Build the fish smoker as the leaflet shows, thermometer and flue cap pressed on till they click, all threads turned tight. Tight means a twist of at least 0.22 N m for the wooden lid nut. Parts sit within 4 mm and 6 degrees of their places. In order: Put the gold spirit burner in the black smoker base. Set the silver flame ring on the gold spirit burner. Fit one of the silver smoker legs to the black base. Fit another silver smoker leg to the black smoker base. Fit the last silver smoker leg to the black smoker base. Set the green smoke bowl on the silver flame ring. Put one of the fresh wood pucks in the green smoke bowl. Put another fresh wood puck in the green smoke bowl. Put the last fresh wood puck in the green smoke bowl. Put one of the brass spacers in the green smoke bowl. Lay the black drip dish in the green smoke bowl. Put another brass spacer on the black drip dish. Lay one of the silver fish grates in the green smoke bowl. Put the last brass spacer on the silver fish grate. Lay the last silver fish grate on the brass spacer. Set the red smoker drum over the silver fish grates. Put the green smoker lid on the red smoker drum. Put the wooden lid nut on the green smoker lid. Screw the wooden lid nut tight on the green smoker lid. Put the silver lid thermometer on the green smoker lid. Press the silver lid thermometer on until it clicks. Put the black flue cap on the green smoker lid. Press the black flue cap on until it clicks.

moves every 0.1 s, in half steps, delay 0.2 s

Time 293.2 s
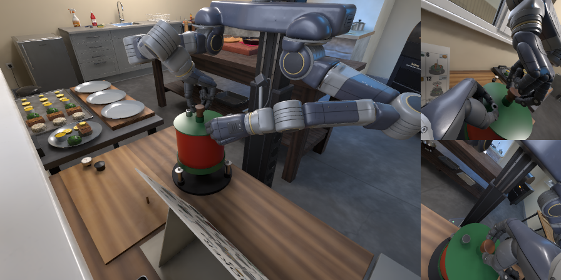C534 R490575405500600500574499567026t515526624i524567625m506567626r491540561l480539555e437541448 L500585394461550577589500545005t516469624i516443626m507455563r490457556l478458551e621564371

R500500503499566501500r500501498l500500498e462508555
R499500501499590499500
R497500503499598499500e454504583
R499500501500600500500r499501499l500501499
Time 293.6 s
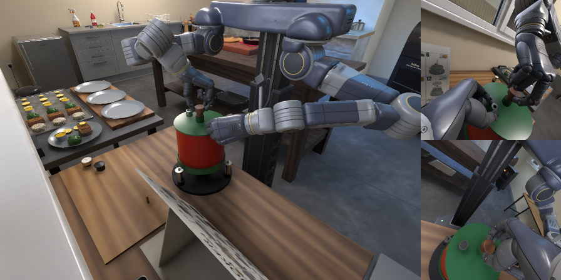C534 R490575405499600500594501535025t515526624i524567625m506567625r491540558l479539553e433544454 L500585394461550577589500545005t516469624i516443626m507455563r490457556l478458551e621564371

R499500501500600500500e467484584
R499500501499598499500
R499500501499596499500r500501499l500501499e483450570
R499500501499592499500
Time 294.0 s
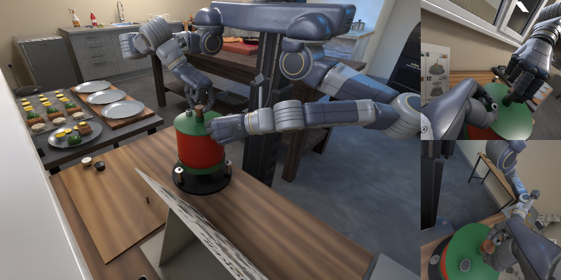C534 R490575405499600500592501461025t515526624i524567625m506567625r490541557l479540552e424543472 L499585394461550577589500545005t516469624i516443626m507455563r490457556l478458551e621565371

R499500501497586500500
R499500501500582500500
R499500501500580500500
R499500501500578500500e515470464
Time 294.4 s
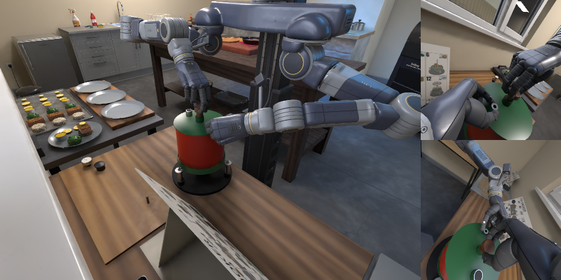C534 R490575406500600499547500412025t516526624i524567625m506567625r490542556l478541551e422530484 L499585394461550577589500545005t516469624i516443626m507455563r490457556l478458551e621565371

R499500501500582500500e511518430
R499500501499590499500e526500412
R499500501499596499500
R500500500500598500500e561464398
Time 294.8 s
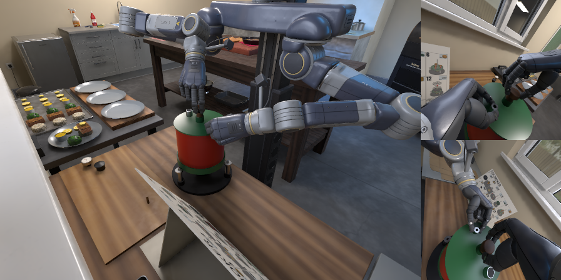C534 R490575406500600500487500401025t516526624i524567625m506566625r490542556l478541551e425523477 L499585394461550577589500545005t516469624i516443626m507455563r490457556l478458551e621565371

R499500501500586500500t500509498i499496499m500496499r500501500
R499500501500546500500t500503500i500499500m500499500r500501500
R497500503501498501500t501499500i500502500m500501500r500499500
R499500504503448500500t501499500i500504500m500503500r500499500
